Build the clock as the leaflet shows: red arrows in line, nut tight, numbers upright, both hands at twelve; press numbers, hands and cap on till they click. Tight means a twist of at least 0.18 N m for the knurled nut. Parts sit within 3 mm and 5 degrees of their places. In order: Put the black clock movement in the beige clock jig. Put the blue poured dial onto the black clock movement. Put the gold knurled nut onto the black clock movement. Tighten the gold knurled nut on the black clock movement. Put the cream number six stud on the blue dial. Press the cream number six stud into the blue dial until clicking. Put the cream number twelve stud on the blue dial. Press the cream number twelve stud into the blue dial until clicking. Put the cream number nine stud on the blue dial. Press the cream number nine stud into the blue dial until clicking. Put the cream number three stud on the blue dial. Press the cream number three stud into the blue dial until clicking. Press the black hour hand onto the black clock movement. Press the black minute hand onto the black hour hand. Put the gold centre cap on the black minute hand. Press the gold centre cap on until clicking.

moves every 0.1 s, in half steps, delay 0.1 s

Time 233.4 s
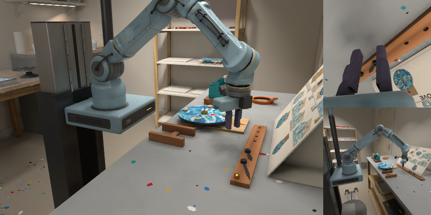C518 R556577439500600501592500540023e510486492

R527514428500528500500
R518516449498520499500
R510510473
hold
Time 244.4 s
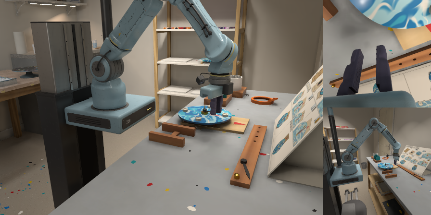C518 R546573459499600501573500568022e502472502

R516512393498534499500
R516514393498534499500
R517514391500532500500
R516514393500532500500
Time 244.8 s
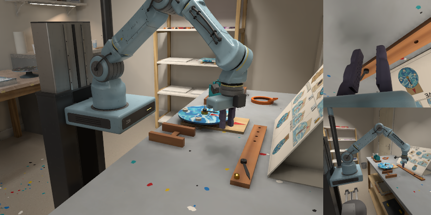C518 R550576435499600501588500547022e507486489

R517514396498532499500
R515516417498526499500
R511516438500518500500
R504510466501510498500
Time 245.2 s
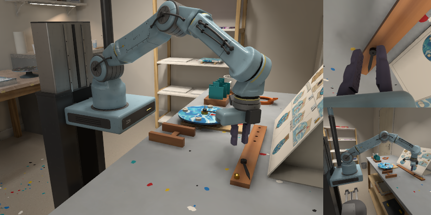C518 R553579415499600501596501527022e509502476

R501504489
R502500501498500499500
R502500501
hold
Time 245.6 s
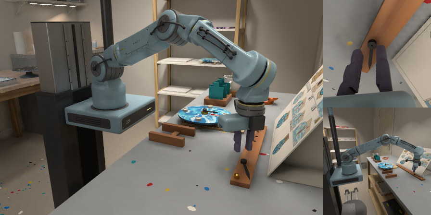C518 R554580412500600501597500524022e509504475

hold
hold
R501508494500520500500
R502518488500538500500
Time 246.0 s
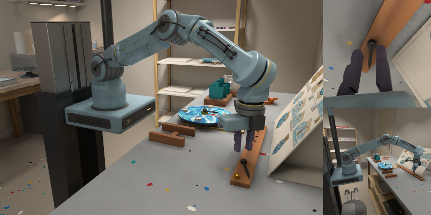C518 R554580412500600501597500523022e510505475

R504524484500544500500
R505520487500542500500
R502520492500528500500
R499520497
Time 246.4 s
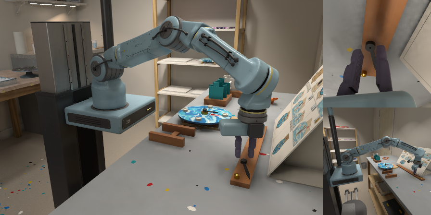C518 R555585409500600501600500492022e511511474

R496516500
R495508502500500500478
R497502501
hold
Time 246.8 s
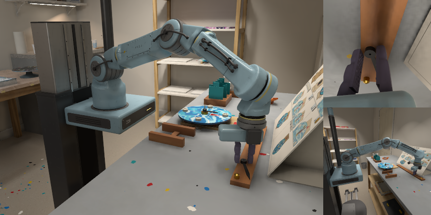C518 R554587409500600501599500490016e511511474

hold
hold
hold
R500498500
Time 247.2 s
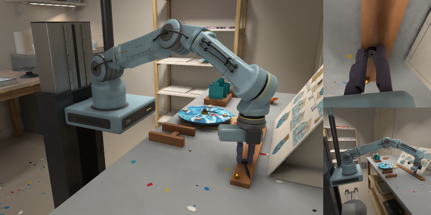C518 R554587409500600501599500490015e511511473

R500484500
R500466504500498500500
R496460529500488500500
R491466556500478500500
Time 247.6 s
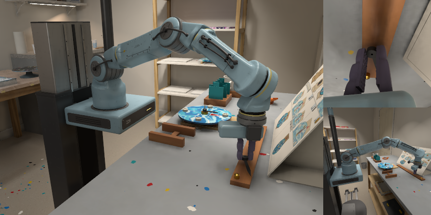C518 R554583410500600501600500492015e511505476

R488476573500470500500
R488486582500466500500
R486490586500466500500e496434559
R486490586502466501500e493442555
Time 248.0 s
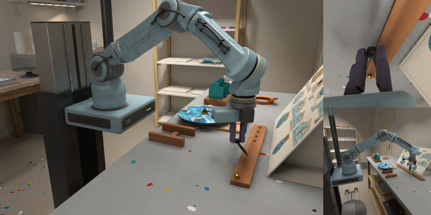C518 R551578426501600500599499515015e509489488

R488490586501464503500e485444549
R486490586499464502500e482446547
R486490586500466500500
R488490586500466500500
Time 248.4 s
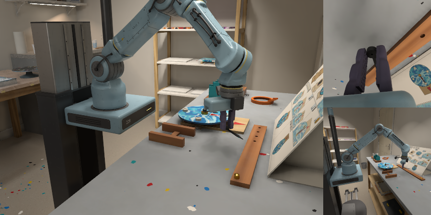C518 R548576445500600500591500541015e505477499

R488490586500466500500
R488490586502464501500
R487492584502464501500
R488492586500464500500
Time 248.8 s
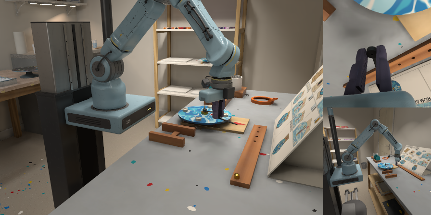C518 R545574464500600500577500564015e500468508

R486490586500466500500
R486490586502466501500
R487490584502466501500
R488492582500466500500
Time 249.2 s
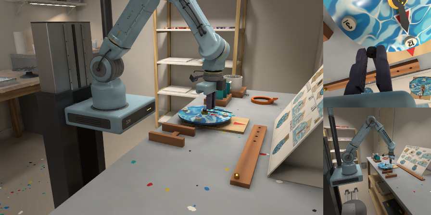C518 R541572483500600501557499582015e494461517

R489506562500476500500
R495516540500484500500
R498514517
R500504504500498500500
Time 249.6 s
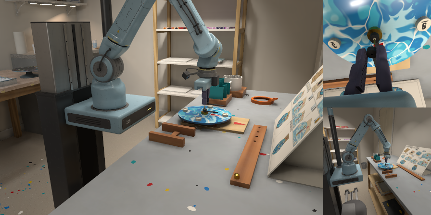C518 R539573495500600501543500590015e493459520

hold
R500500500
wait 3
R500502500
R500506500500498500500
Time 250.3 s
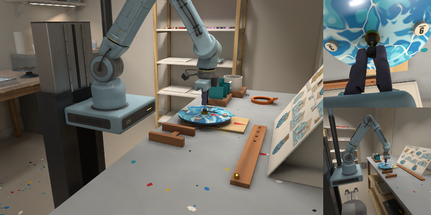C518 R539573495500600500543500590015e493459520

R500508500
R499510497
hold
hold
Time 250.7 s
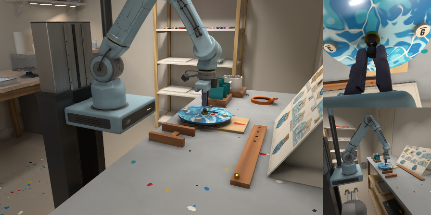C518 R539574495500600500542500591015e494460520

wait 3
R498504499
R496504498
R497504496
hold
R503500499
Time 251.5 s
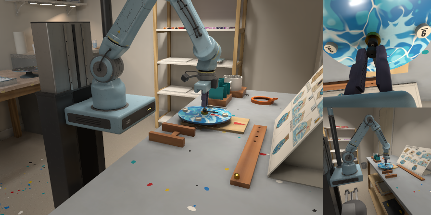C518 R539575495500600501542499591015e494460519

hold
R502500501
hold
R499500502
hold
R500502500
R503502499
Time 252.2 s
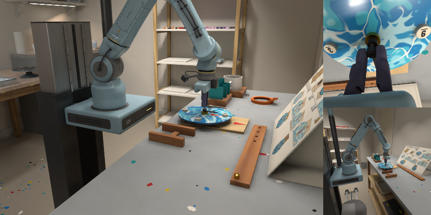C518 R539575495500600500542500591015e494460520

hold
hold
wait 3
R501508498
R501516498
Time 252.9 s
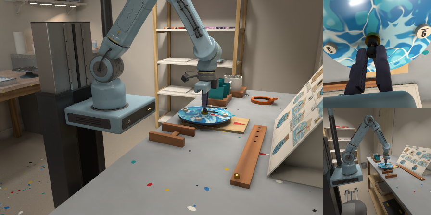C518 R539576495500600500542500591015e495460519

R500522500
R500520500
R502522501
R503528499
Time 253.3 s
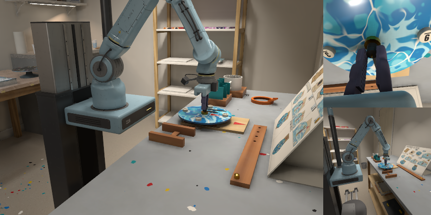C518 R539578495500600500542500591015e496461519

hold
R501526498502500501500
R500516500
R500506500
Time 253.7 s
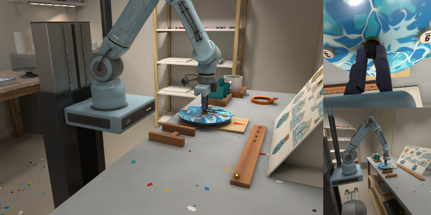C518 R539578495500600500542500591015e496461519

R500498500
R500494500
hold
R501494498
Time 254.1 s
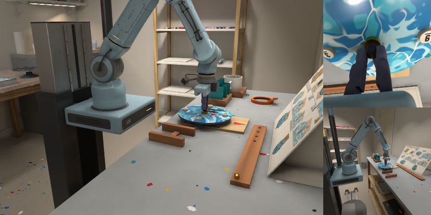C518 R539578495500600500542500591015e496461519

hold
R500498500
hold
hold
R500504500
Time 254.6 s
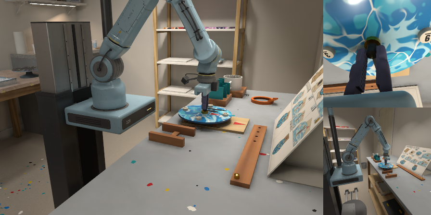C518 R539577495500600501542500591015e496461519

R500506500
R500504500
R502500501500500500510
R502500501500500500507
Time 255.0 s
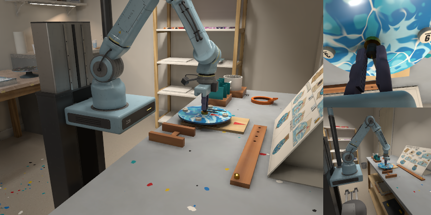C518 R539578495500600500542500591016e496461519

hold
hold
hold
R502498501
R503494504
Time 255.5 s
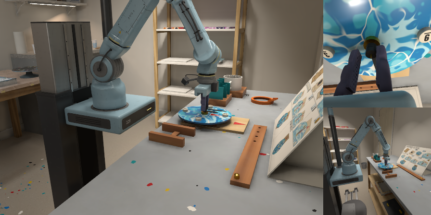C518 R539578495500600500542500591022e496461519

R501484503
R499476497500500500497
R499476468
R500480436
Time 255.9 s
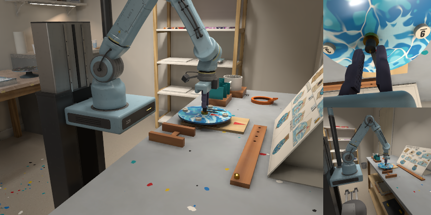C518 R540574495500600500542500591019e494460519

R500492414
R501502405
R501508401
R501506401500502500500
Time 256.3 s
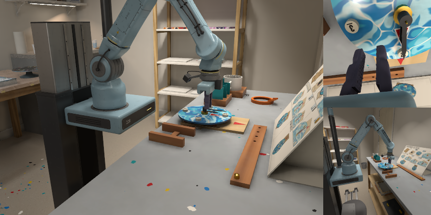C518 R540573476500600501542500591019e495464508

R501506401
R500508402
R501508401
R501508401
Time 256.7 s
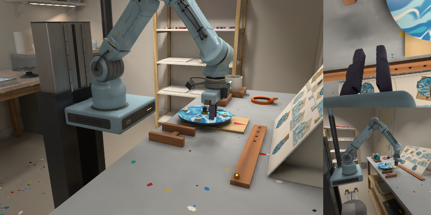C518 R540574454500600501543499590019e496471495

R500508402
R501506401
R500506402
R501508401
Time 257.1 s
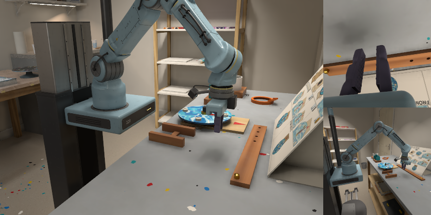C518 R541576432500600501543499590019e497481482

R501508401500502500500
R501508401
R502506403
R501506408
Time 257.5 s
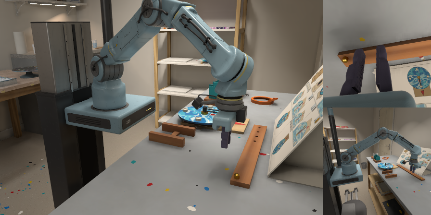C518 R541577410500600501543499590019e498497469

R500512423
R500516441
R503508470
R501502489
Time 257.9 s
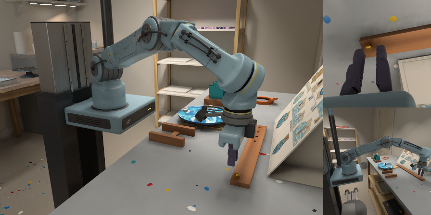C518 R541580395500600501543499590019e497512461

hold
R500500500
hold
hold
R508518498
